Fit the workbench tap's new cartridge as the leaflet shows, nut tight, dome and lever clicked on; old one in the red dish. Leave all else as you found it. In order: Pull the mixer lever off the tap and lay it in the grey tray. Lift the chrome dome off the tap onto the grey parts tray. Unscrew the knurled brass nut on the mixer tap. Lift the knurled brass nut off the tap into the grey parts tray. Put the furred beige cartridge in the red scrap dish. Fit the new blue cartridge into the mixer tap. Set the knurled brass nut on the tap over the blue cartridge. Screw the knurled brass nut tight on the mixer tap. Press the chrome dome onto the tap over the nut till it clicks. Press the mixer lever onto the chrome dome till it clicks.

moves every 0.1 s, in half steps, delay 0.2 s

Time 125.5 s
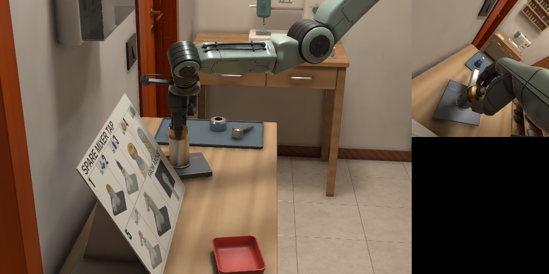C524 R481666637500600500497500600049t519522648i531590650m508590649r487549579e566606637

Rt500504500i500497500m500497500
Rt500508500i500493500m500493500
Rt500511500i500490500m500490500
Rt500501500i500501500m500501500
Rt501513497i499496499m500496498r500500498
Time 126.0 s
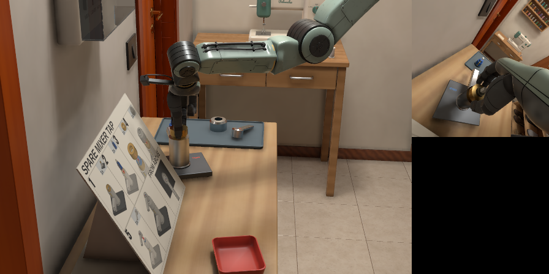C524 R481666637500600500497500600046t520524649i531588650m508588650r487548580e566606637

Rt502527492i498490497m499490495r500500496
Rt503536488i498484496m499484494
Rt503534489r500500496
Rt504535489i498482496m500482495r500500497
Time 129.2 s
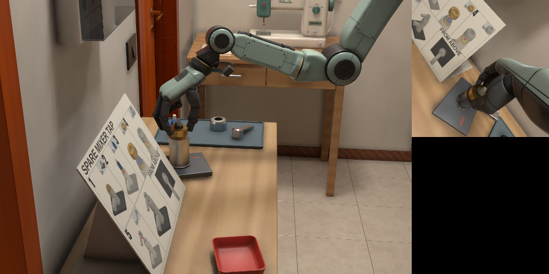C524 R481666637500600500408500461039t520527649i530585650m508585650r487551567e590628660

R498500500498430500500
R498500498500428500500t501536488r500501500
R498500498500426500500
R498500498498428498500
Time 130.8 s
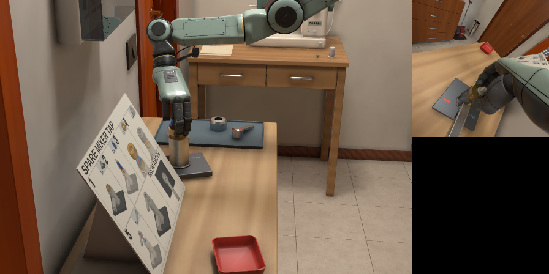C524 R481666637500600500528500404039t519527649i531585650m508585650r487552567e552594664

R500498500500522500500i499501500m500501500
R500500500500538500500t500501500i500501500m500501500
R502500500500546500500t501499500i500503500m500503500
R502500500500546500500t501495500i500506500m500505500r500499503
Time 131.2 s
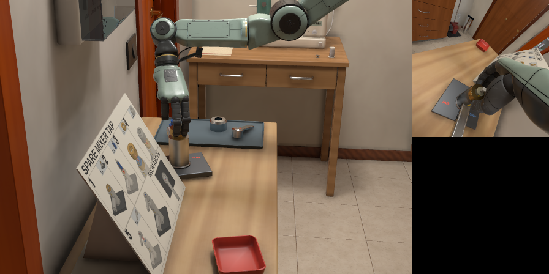C524 R481666637500600500515500401044t519524649i531587650m508587650r487552567e555598665

R502502500500552502500i500505500r500499506
R500502500500562502500t500497500i500502500m500501500r500499506
R500500500500568500500t500501500i500499500r500499507
R500500498500570500500i500498500r500499506
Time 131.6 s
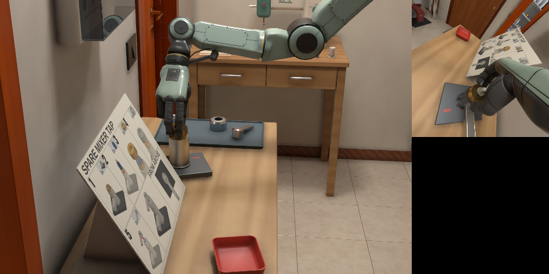C524 R481666637500600500475500403053t519520649i531593650m508592650r487550572e567612666

R500502498500570502500r500498505
R502502500500570502500
R500500500500568500500
R500500500502564500500
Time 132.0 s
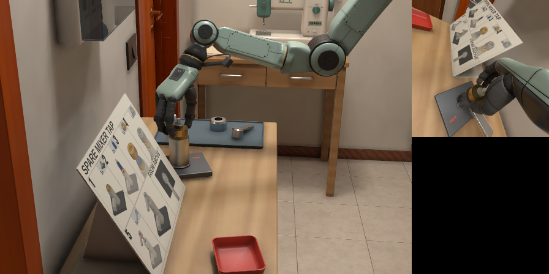C524 R481666637500600499429500430051t520521649i531591650m508591650r487549579e582623664

R500502500502562500500
R500502500502562500500
R500502498502562500500
R500500498502564500500
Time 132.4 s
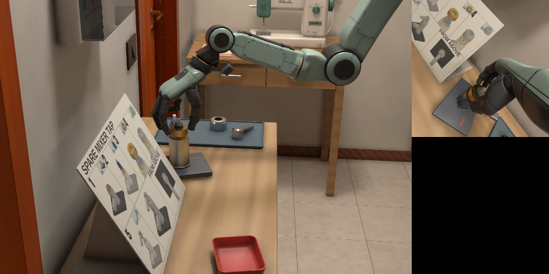C524 R481666637500600499404500473051t520521649i531591650m508591650r487548579e591628660

R500502500502564500500
R500502500502564500500
R500502500502566498500
R498500498502566498500
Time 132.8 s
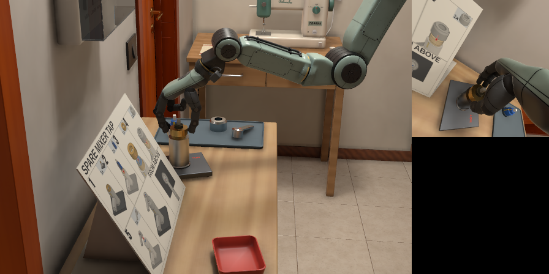C524 R481666637499600499402500522051t520521649i531591650m508591650r487548579e594629655

R498500498502570498500
R500500500502574498500
R500500500502574498500
R500500498503572496500
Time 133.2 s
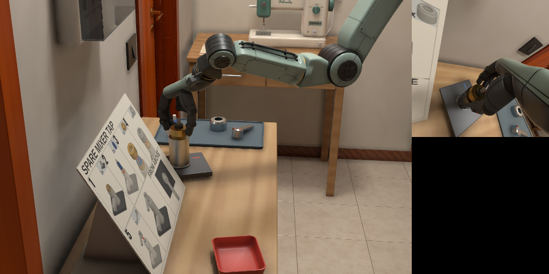C524 R481666637499600499427500569051t520521649i531591650m508591650r487548579e588625648

R500500500503572496500
R500500500500568498500
R500498500500554498500
R500498500501536496500
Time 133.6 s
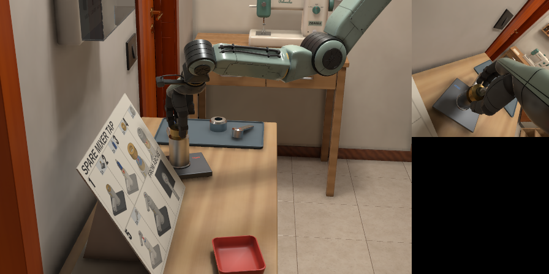C524 R481666637499600500475500597051t520521649i531591650m508591650r487548579e575615640

R500498500500516498500
hold
R502500500500500498500
hold
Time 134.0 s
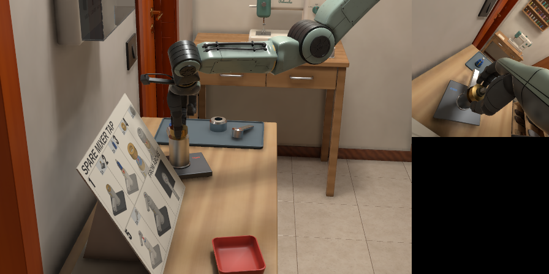C524 R481666636499600500497500600051t520521649i531591650m508591650r487548579e567606637

hold
R500498500500498500500t500503500i500498500m500498500
Rt500505500i500495500m500495500
R502500500500496500500t500505500
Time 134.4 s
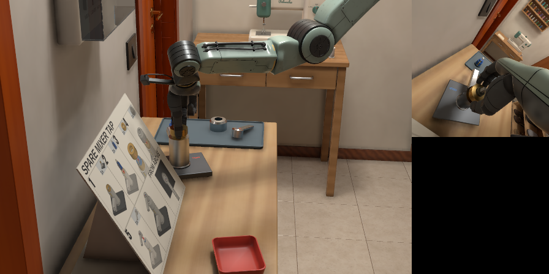C524 R481666636500600500497500600050t520521649i531591650m508591650r487548579e566606637

R500500500500490500500t500505500i500495500m500496500
R500500500500468500500t500505499i500499500m500499499
R500502500500446500500t500511498i499496499m500496498r500500497
R502500500500436502500t501515497i499494499m500494498r500500496
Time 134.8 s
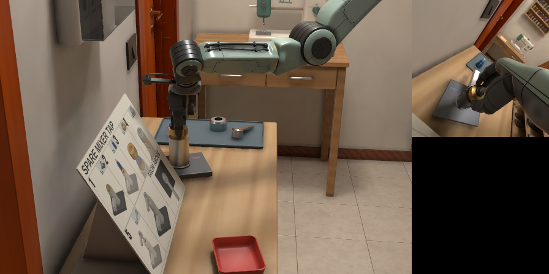C524 R481666636500600500490500599043t520525649i531587650m508587650r487548579e568607637

R500500502500430502500
R500500502500426500500t500515497i499492499m500492498r500500497
R500500502500424500500r500500497
R500500502500426502500r500500497
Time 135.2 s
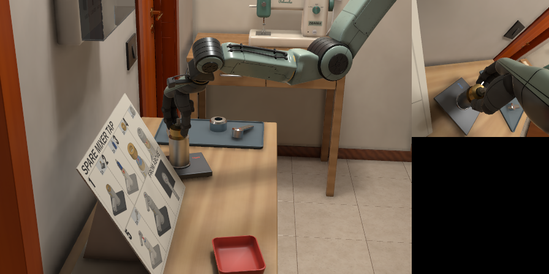C524 R481666636500600500443500582042t520526649i530587650m508587649r487548576e580619643

R500500502500428502500r500501497
R500500502498430502500r500501497
R500500502498434502500
R500500502500436500500r500501497
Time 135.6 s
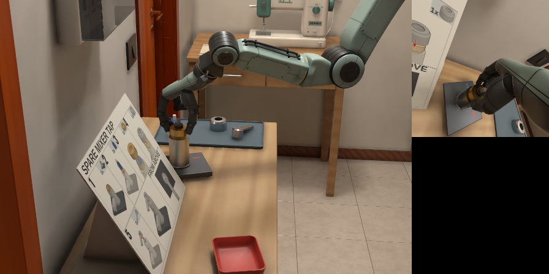C524 R481666636500600501408500538041t520526649i530586650m508586649r487549572e591627650

R498500500500438500500
R498500500498438500500
R500500502498436500500r500502499
R498500502498436500500
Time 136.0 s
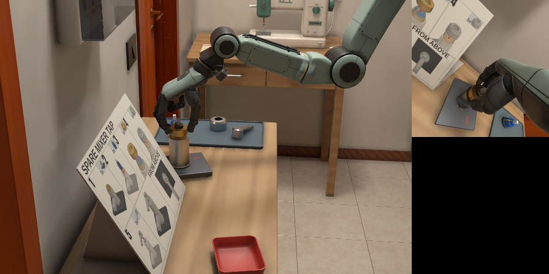C524 R481666636500600501400500496041t520526649i530586650m508586649r487550569e593629656

R498500502498436500500
R500500502498434500500
R498500500498432500500
R498502500498432500500
